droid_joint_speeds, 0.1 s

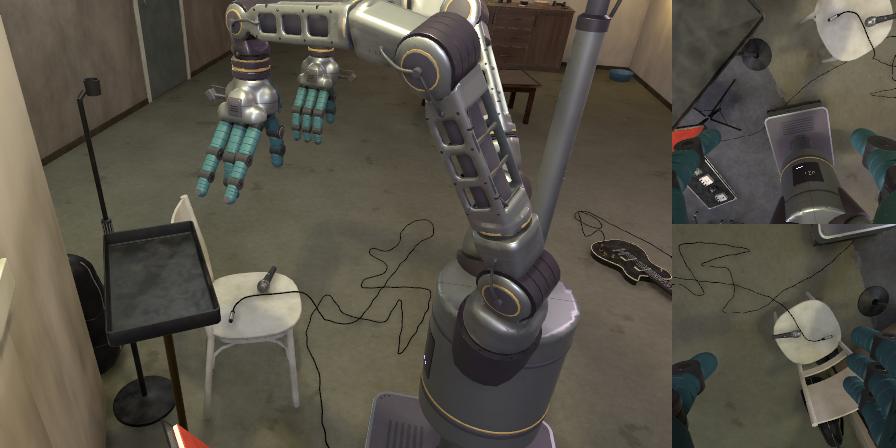R joints 22 16 2 79 -19 78 -97, 614 -548 1177, 0 1 -100, 17 99 1, 172, tips 0 -104 232, 37 97 234, 0 97 234, -37 97 234. L joints -30 26 -4 79 -16 84 107, 644 13 1252, 0 0 -100, -22 -98 0, 172, tips 0 104 233, 37 -165 206, 0 -97 235, -37 -165 206. Torso joints 35. Camera 252 1095 1794, 15 -85 -51, -98 -20 4

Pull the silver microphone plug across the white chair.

[-0.08, 0.16, -0.07, 0.27, -0.02, -0.44, 0.65, 0.23, 0.000, 0.029, -0.002, 0.000, -0.048, -0.003, 0.000, -0.048, -0.003, 0.000, -0.048, -0.003, 0.06, -0.06, 0.12, 0.09, -0.01, -0.04, -0.56, 0.22, 0.000, -0.025, -0.004, 0.000, 0.000, 0.000, 0.000, 0.036, 0.000, 0.000, 0.000, 0.000, 0.000]
